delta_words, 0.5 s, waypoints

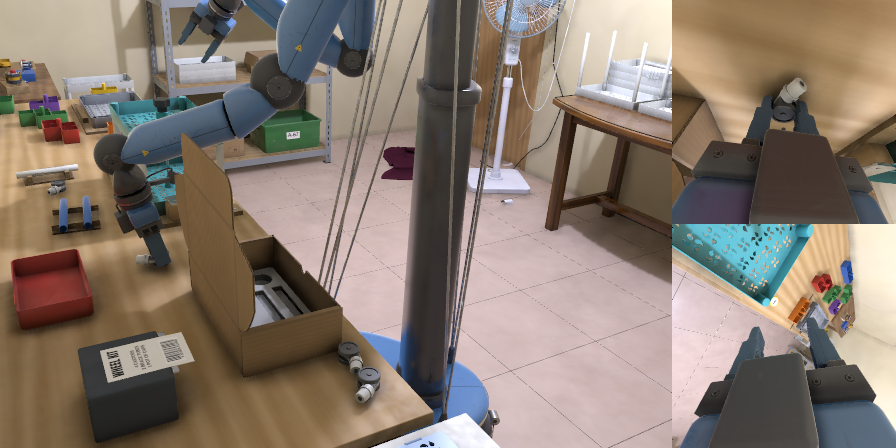R -352 281 1658, -58 76 29, -79 -62 5, 60. L -337 590 1121, 23 97 12, -47 0 88, 33. Base. Camera 617, 1 42 91, 100 -2 0

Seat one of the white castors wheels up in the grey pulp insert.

R right 0 L down 8 tipaway 0 open 23 B500500500
